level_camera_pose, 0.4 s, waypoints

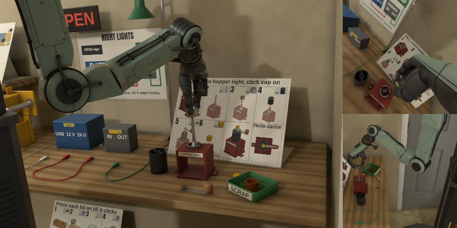R 41 272 1104, 0 100 0, 22 0 97, 28, tips 20 31 148, 31 78 150, 8 78 149, -14 51 67. Camera 494, -2 25 97, 100 8 0
R510568526500600500522500597028t500500500i500500500m500500500r500500500

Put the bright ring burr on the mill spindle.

R510580526499600500522500598014t504538485i497480493m499482492
